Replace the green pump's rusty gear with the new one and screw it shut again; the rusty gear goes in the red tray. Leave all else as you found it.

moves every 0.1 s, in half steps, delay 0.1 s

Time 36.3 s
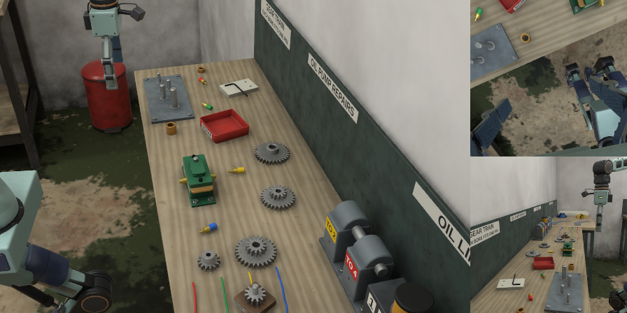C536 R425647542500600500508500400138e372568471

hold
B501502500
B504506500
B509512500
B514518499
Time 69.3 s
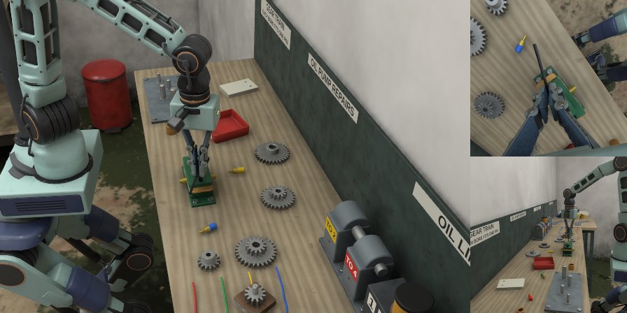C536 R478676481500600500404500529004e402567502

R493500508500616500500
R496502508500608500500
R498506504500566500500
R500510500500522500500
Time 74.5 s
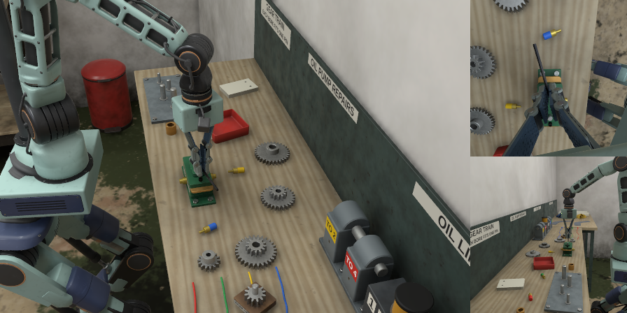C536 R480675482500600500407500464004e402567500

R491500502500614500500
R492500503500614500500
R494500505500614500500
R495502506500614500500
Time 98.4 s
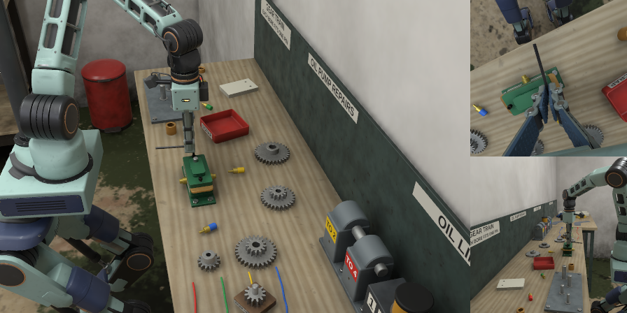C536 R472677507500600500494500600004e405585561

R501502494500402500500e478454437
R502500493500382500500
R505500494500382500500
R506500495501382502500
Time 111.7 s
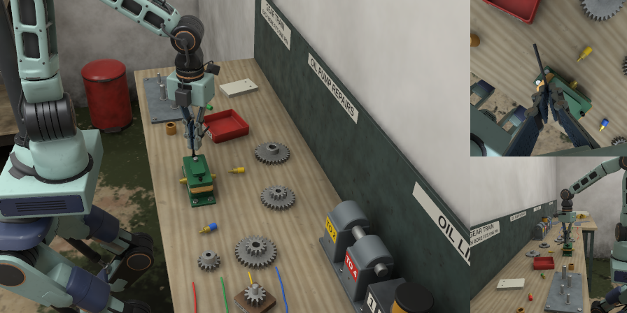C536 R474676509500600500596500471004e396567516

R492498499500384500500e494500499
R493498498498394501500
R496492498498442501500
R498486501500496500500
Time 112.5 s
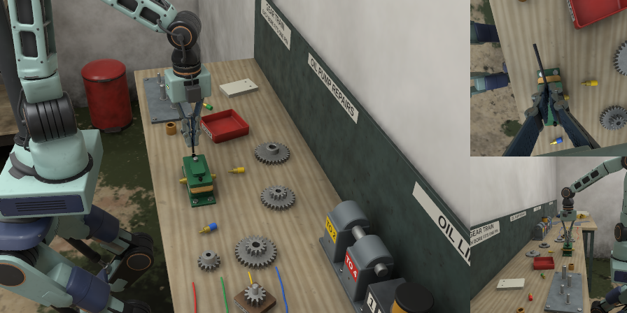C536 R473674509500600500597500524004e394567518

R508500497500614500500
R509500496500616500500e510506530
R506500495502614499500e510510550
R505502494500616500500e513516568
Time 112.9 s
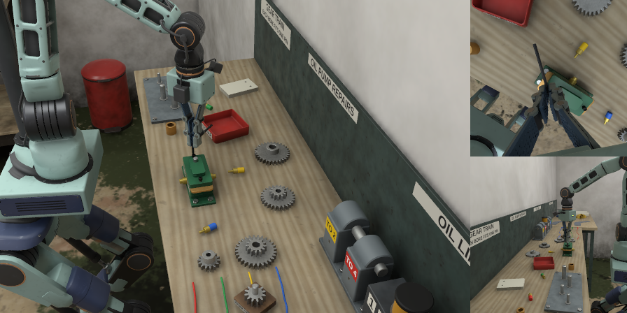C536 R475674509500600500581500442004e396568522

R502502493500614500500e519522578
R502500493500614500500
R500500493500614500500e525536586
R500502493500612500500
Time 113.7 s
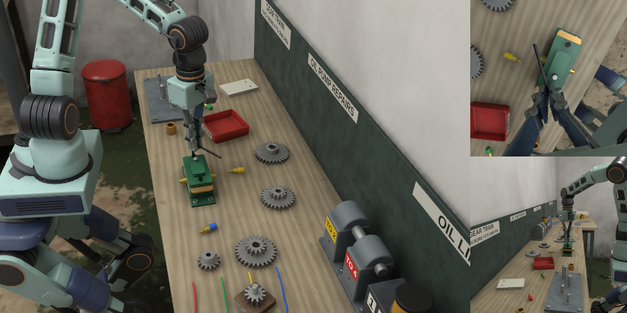C536 R475674506500600500428500431004e406582556

R493502498500614500500
R492500499500612500500e537564552
R491500502501614502500
R494502502500614500500e540568543
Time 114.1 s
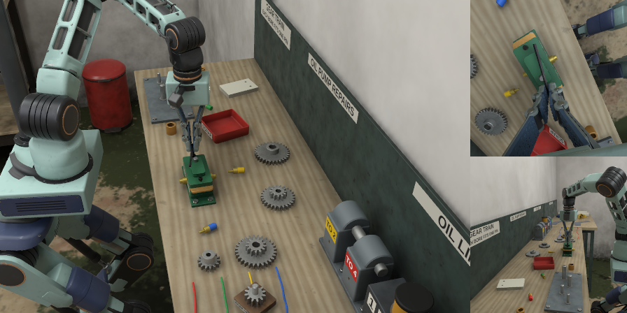C536 R473674505500600500401500512004e414596570

R494500502500616500500
R495500506500614500500e537570532
R496502508501614502500e530556523
R499504508501606502500e517534512
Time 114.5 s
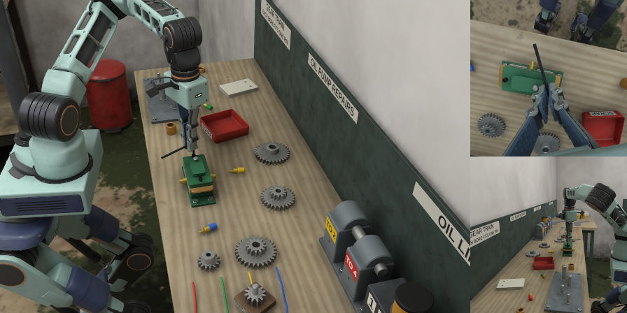C536 R472674506500600500445500584004e422612579

R500506503500566500500
R498508501
R500506500500504500500
hold
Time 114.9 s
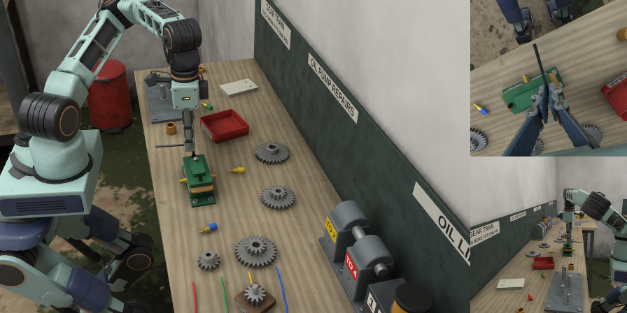C536 R471676507500600500493500600004e424617581

hold
R500500497500452500500
R501500494500406500500
R502500493502392499500e467436472
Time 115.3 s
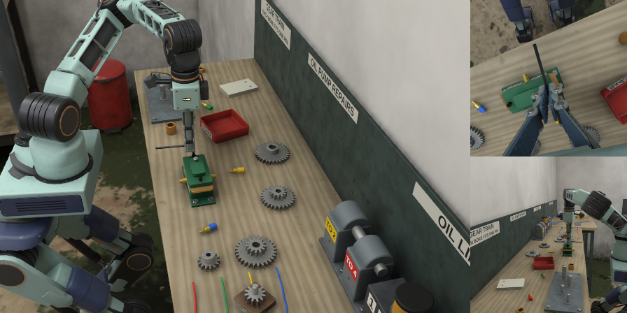C536 R472676507500600500479500598004e423614580

R504500495500392500500
R505500496500392500500
R505500496501392502500e469434456
R506500498503392500500
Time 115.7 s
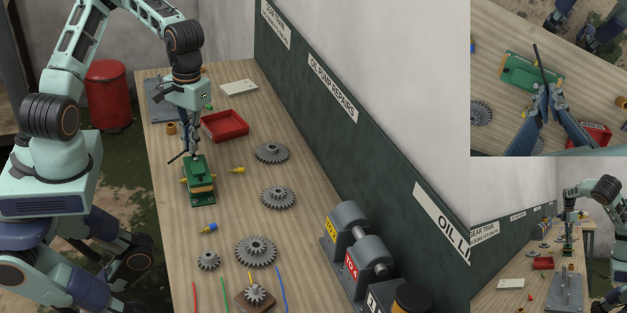C536 R473676505500600499414500551004e415600573

R507500500502390499500e468438444
R506500501502392499500
R505500504500392500500
R505500504501392502500e473448430
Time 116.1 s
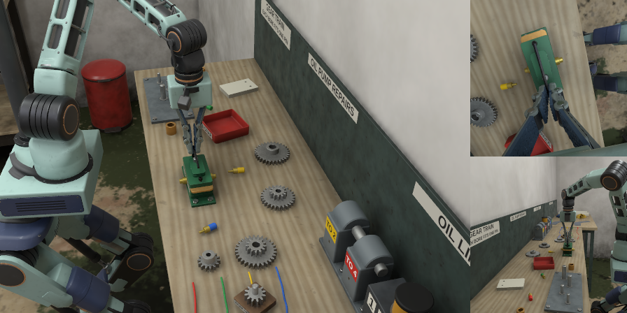C536 R474676505500600499404500471004e408586561

R504500505501392502500
R502500506503392500500e477454422
R500500507503392500500
R500500507501392502500
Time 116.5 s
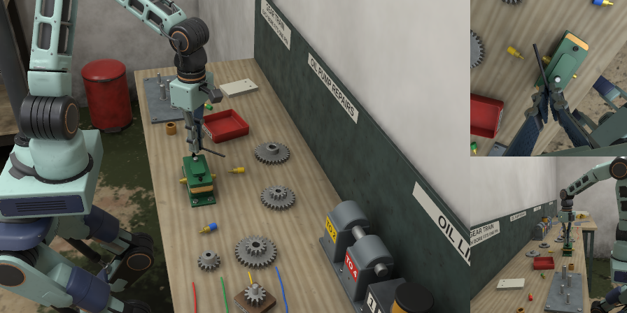C536 R476676506501600499457499409004e402576545

R499498508501390502500e481470412
R496498508503392500500
R495498506503394500500e487482420
R495498506501394502500e493488438
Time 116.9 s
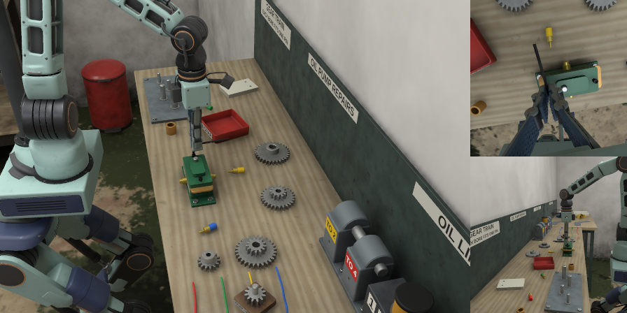C536 R476676508501600499539499408004e397569527

R494498505501392502500e493492458
R492498503501390502500e493496478
R492500503500392500500
R491500502500392500500
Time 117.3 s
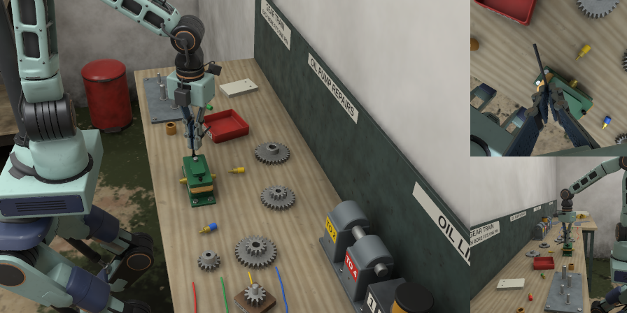C536 R475676509500600500594500466004e396567517

R492498499500390500500
R493498498500390500500
R493500498500402500500
R496500498500446500500
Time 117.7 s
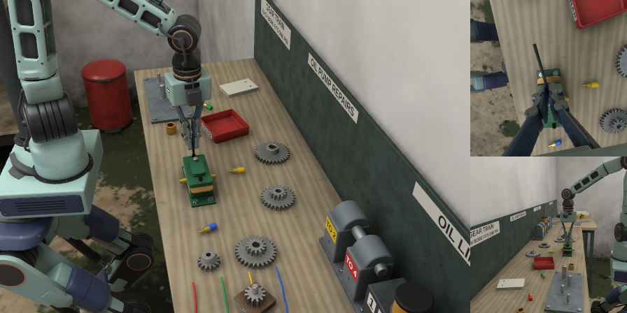C536 R473676509500600500589500546004e394567516

R500498500500496500500
R500498500500510500500
R500498500e500500510
hold
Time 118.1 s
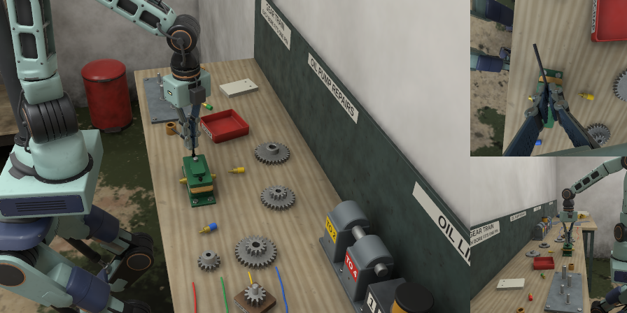C536 R472676509500600500578500563004e394567516

hold
hold
hold
Re500500490
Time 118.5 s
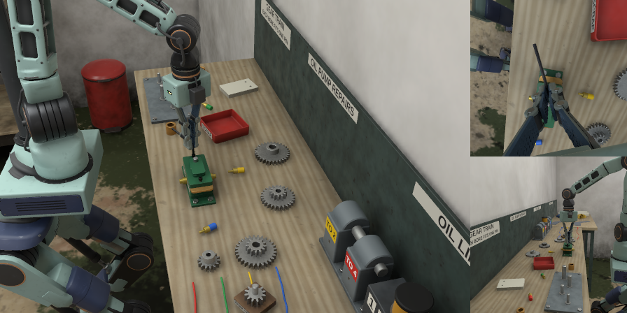C536 R472676509500600500578500562004e394567517

Re500500483
Re500498483
hold
Re499500486
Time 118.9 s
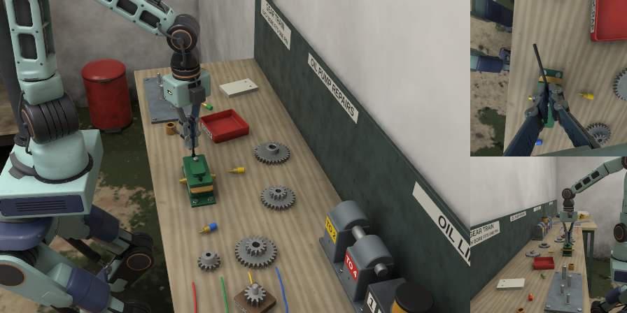C536 R472676509500600500578500562004e394567514

hold
Re500500487
hold
hold
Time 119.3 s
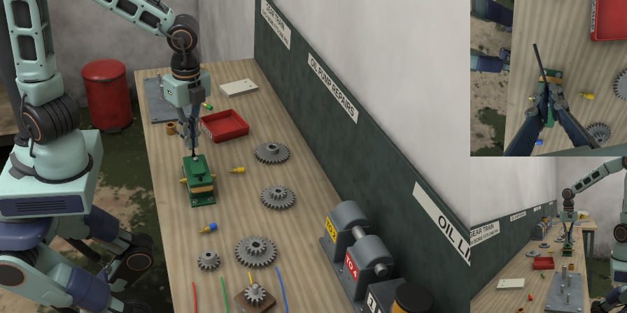C536 R472676509500600500578500562004e393567511

Re500498490
hold
hold
Re500500493
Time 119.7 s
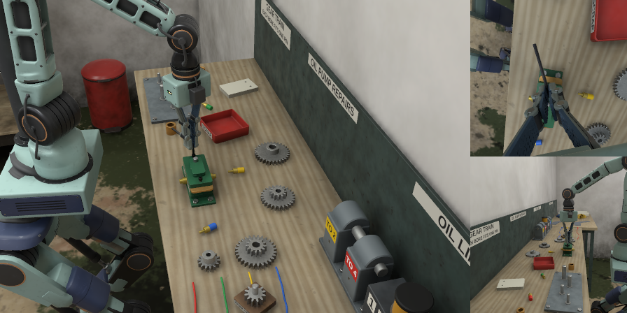C536 R472676509500600500578500562004e394566510

hold
hold
Re500500493
hold
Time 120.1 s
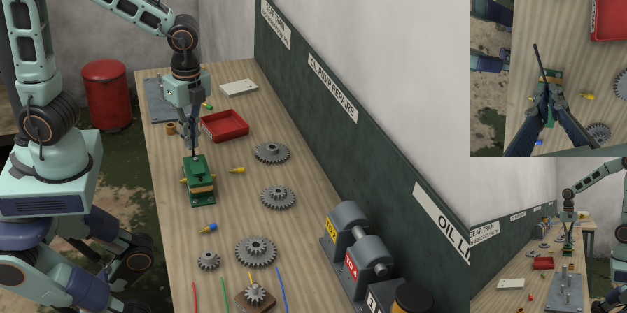C536 R472676509500600500578500562004e394566509

hold
Re500500490
hold
hold
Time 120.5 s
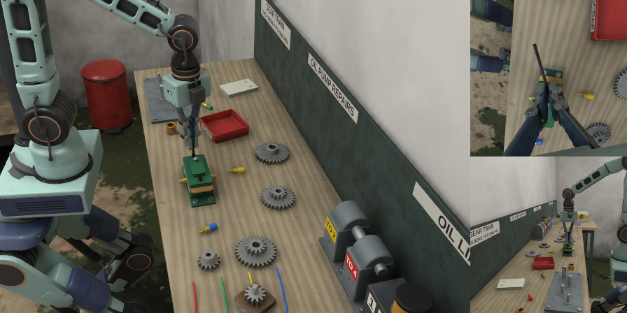C536 R472676509500600500578500562004e394566507

hold
Re500500490
hold
hold
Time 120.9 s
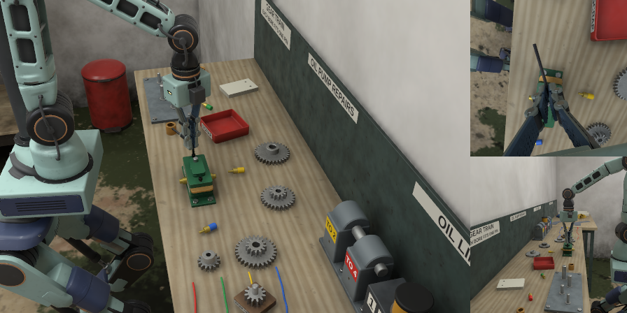C536 R472676509500600500578500562004e394566506

R504478512e496500488
R510458530
R522468566500502500500
R534490595500504500500
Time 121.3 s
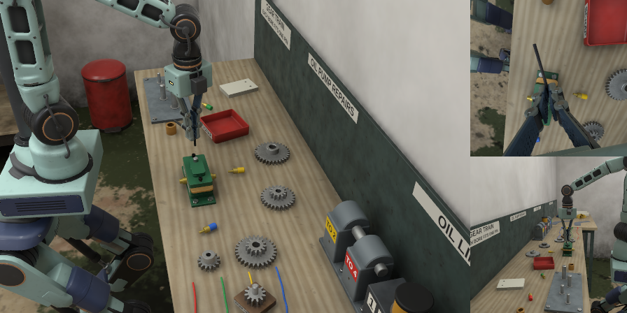C536 R474670513500600500579500562004e393566504

R540502613501504502500
R539500616501506502500
R539500616502506499500
R540500613502506499500
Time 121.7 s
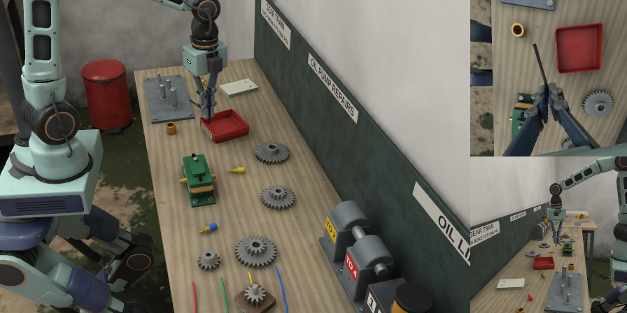C536 R483670538499600499581501559004e403567514

R540500610502506499500
R540502613502508499500
R540500613502508499500
R538500611502506499500e543534568
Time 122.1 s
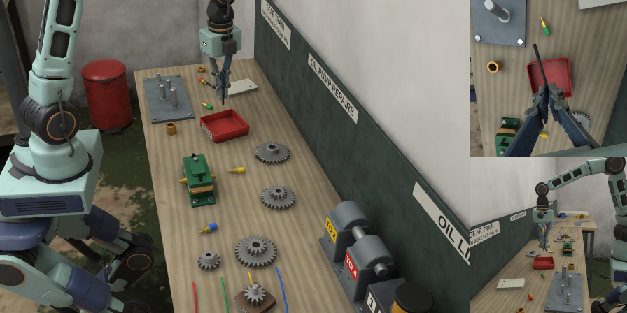C536 R492670563499600499584501554004e415572527

R541500612502506499500e544542572
R541502614502506499500e547548570
R541500612502506499500e548554567
R541500612502506499500e549564566
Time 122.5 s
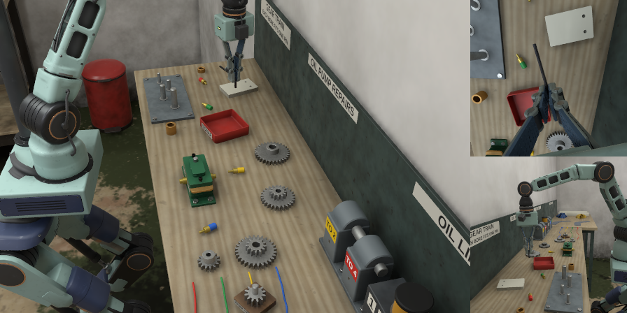C536 R501670588499600499587501550004e425581543

R541502612502506499500e554576565
R540506610504506499500e557590562
R535528594504504499500
R527550572502504499500
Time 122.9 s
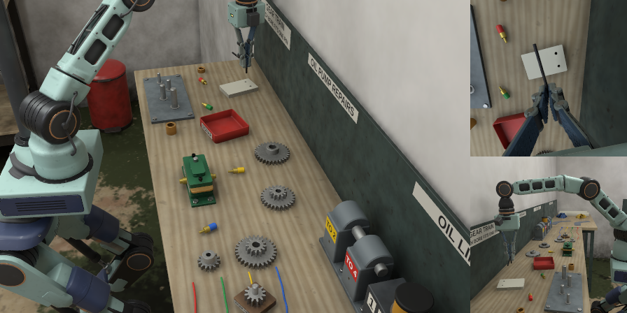C536 R510671612499600499589501546004e438599558

R517556542
R508548517
R504524502
hold
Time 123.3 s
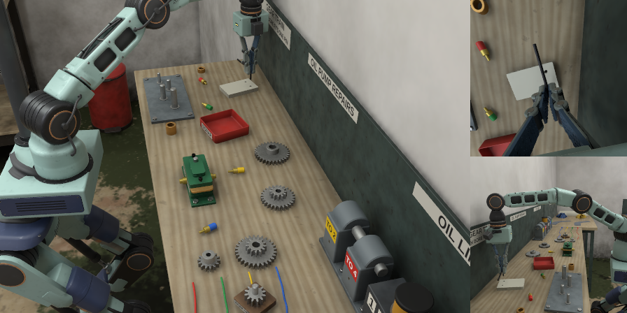C536 R513682620500600499589501545004e444613565

R500500500
R500500500
hold
R502506499
R500516497
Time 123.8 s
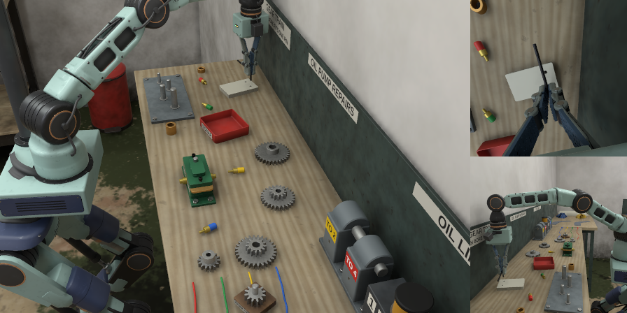C536 R513683620500600500589500545004e444613565

R500520497
R500516500502500499500
R501512502
R498508501
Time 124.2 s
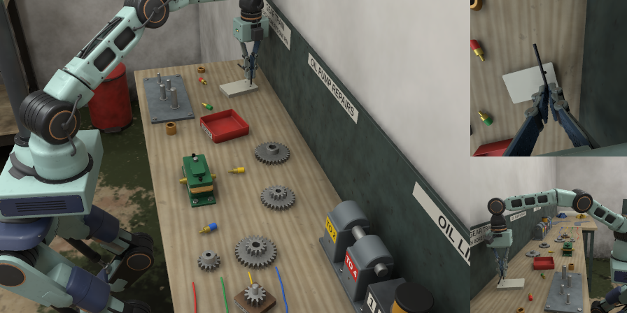C536 R513686619500600500589500545004e444612565

R498508501
R498506501
R500506500
R500506500
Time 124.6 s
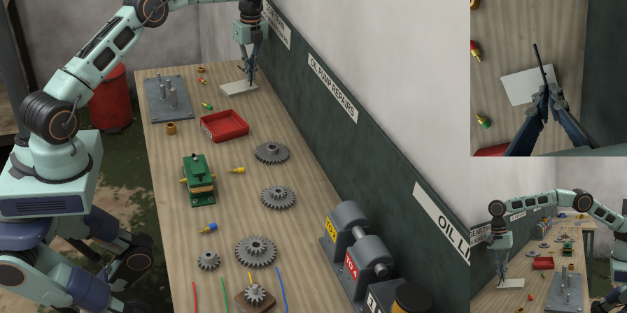C536 R513688620501600500589499545004e443612565

R500504500
hold
hold
R500506500
R500512500
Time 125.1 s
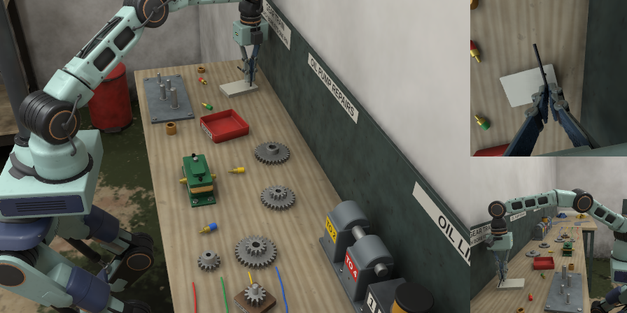C536 R513689620500600500589499545004e444612565

R500514500
R500510500
hold
hold
